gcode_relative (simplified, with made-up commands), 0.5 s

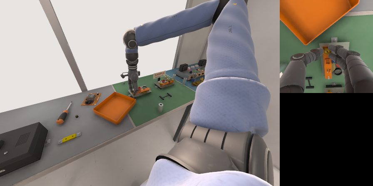R 596 -406 65, 0 -1 -100, 95 -32 0, 14, tips 0 -19 176, 15 15 178, -15 18 177. Base. Head -40 37. Camera 120 -62 486, 61 -52 -60, -65 -76 0

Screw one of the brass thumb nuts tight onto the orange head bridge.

G91 G1 X0.5 Y-0.5 Z0.1 A0.1 B0.0 C9.3 S17.6
M100 (thumb) 0.0 -1.3 0.2
M100 (middle) 0.0 -0.6 0.3
